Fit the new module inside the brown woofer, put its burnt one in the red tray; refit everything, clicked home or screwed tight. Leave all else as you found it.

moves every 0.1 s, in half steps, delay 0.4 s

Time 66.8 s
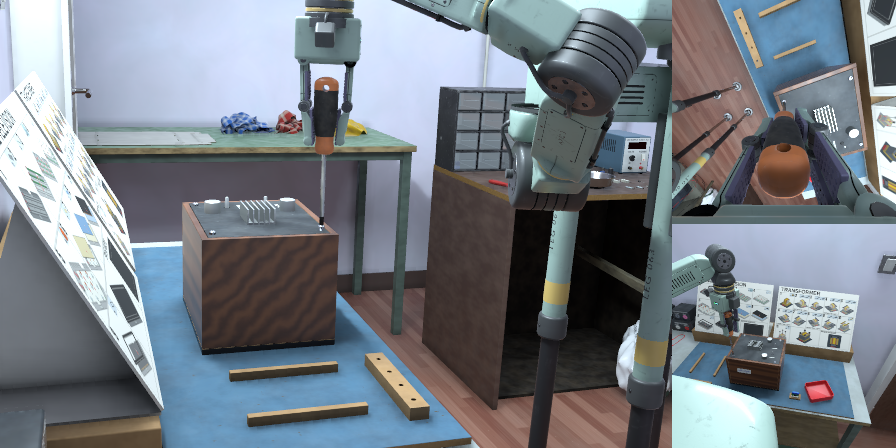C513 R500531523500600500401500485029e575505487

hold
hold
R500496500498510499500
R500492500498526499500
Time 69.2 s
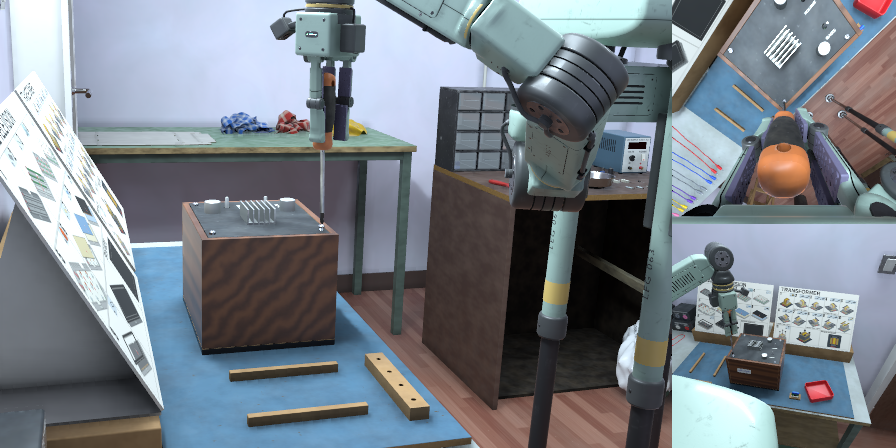C513 R500530522500600500565500576029e570512484

R499498502500606500500e499498502
R500500500500604500500e499498502
R500500500500604500500e499498502
R500500500501598498500e497498501
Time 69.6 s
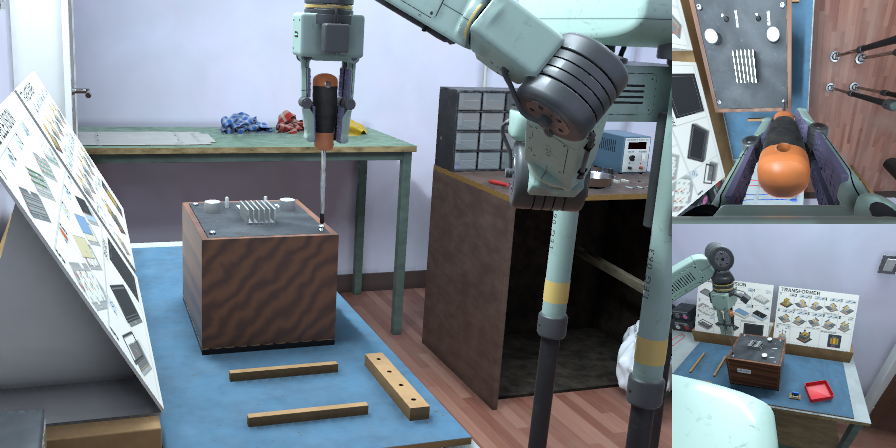C513 R499530522500600500598500518029e570512484

R499504502500580500500e496502498
R499510502500544500500
R500508500500480500500e516486504
R501504498500422500500e533460515
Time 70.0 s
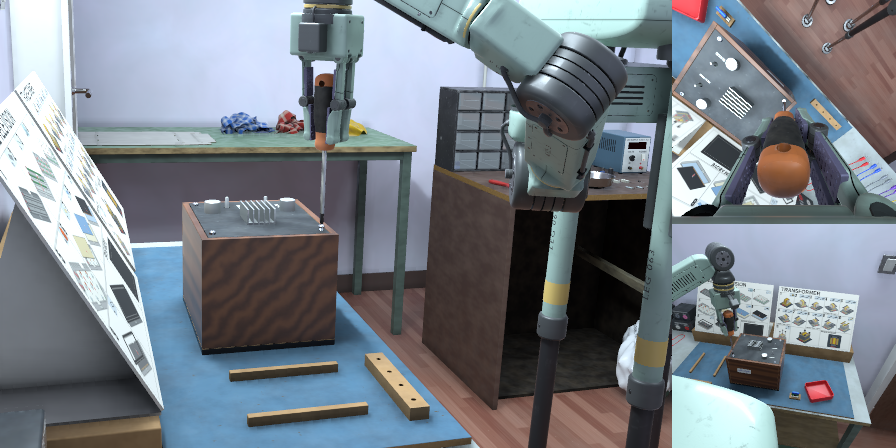C513 R499530522500600500577500436029e569511485

R501502498500392500500e534460517
R501502498498388499500e522472514
R501502498498388499500e509490505
R501502498498390499500e503500499
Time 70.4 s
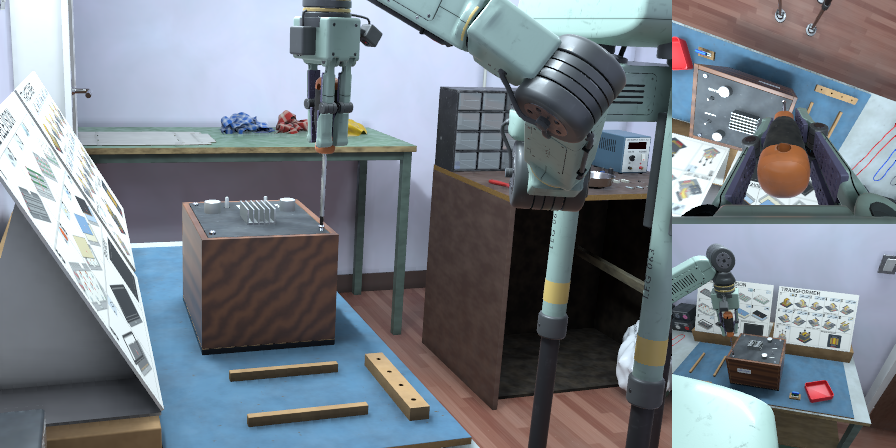C513 R499531523501600501563500422029e570511484

R501502498500388500500e503500499
R503502499500390500500e504498500
R502502501498390499500e503500499
R502502501498388499500e500502500
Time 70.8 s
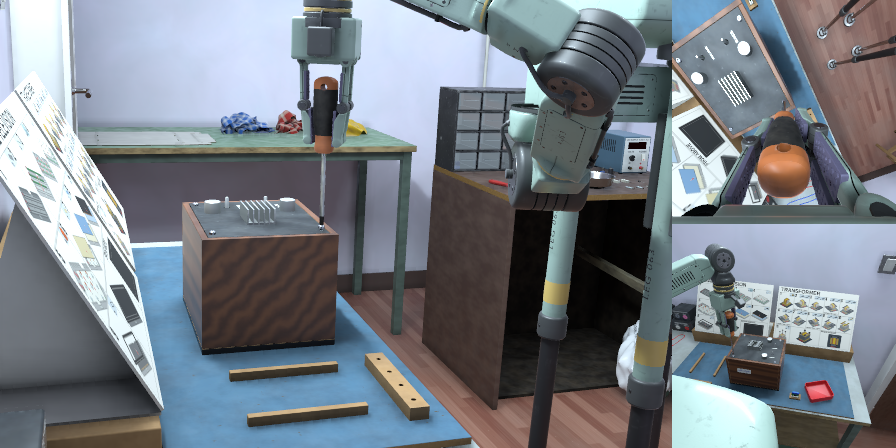C513 R499531522500600501600500502029e575505487

R500502500500388500500e495508497
R500502500500388500500e497506496
R500502500500392500500e500500500
R501502503500388500500e500500500
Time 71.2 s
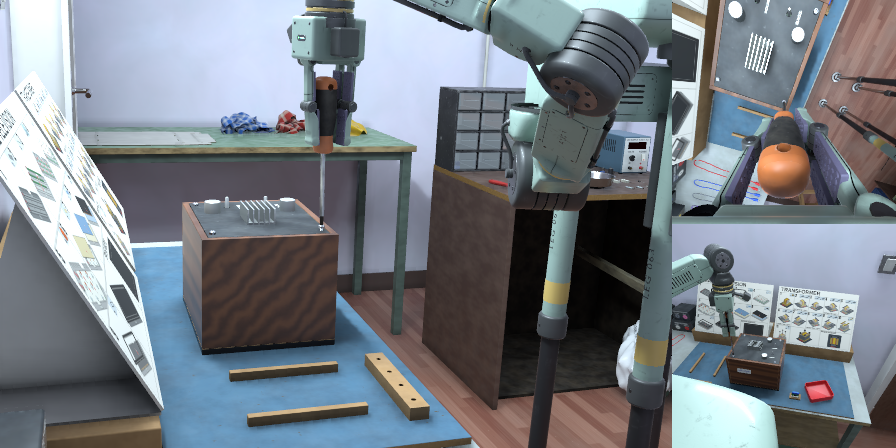C513 R500531522499600501575500566029e576505487

R499502502500390500500e498502499
R499502502500390500500e499498502
R499502502500388500500e499498502
R499502502500388500500e498502499
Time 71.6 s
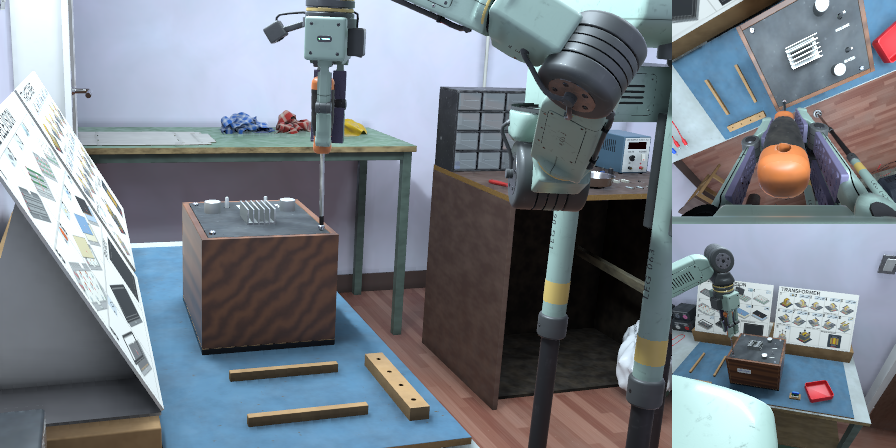C513 R500531522499600500502500600029e575505487

R500502500500390500500e496502498
R498502499500390500500e499498502
R498502499500388500500e499496502
R497502501498388499500e496500500
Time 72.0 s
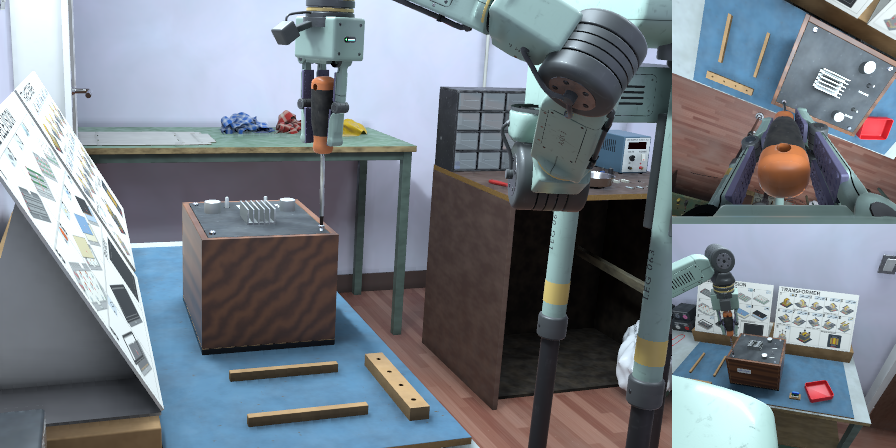C513 R500531523499600500422500562029e575505487

R497502501498390499500e499496502
R498502499500398500500e503494504
R501502498500436500500
R500502500
